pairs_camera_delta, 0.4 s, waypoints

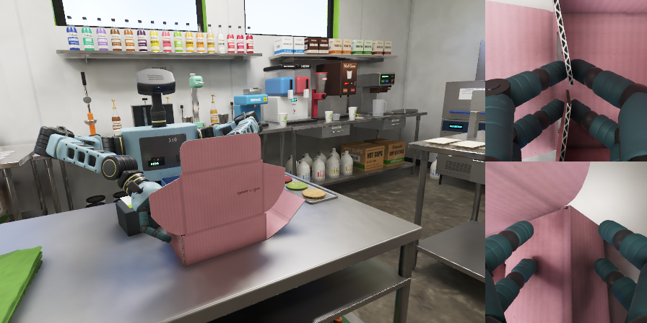R -162 155 678, 72 63 -29, -69 68 -23, 51, tips 19 -34 131, 19 34 131, -19 33 131, -19 -36 131. L 17 162 816, 23 96 -15, -88 15 -44, 0, tips 19 8 130, 19 -6 127, -19 -7 126, -19 7 126. Base. Camera 390, -5 -97 -24

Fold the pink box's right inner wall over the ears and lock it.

R: position x=+9 y=+11 z=+5 rotation rx=-7.6 ry=-2.6 rz=+14.2 grip=+1 thumb thumb_x=+0 thumb_y=+0 thumb_z=+0 index index_x=+0 index_y=+1 index_z=+0 middle middle_x=+0 middle_y=+0 middle_z=+0 ring ring_x=+0 ring_y=+0 ring_z=+1 | L: position x=-1 y=+2 z=+0 rotation rx=-0.1 ry=+0.1 rz=+0.1 thumb thumb_x=+0 thumb_y=-9 thumb_z=-4 index index_x=+0 index_y=+9 index_z=-5 middle middle_x=+0 middle_y=+12 middle_z=-6 ring ring_x=+0 ring_y=-12 ring_z=-6 | base forward=+0 left=+0 turn_left=+0.0
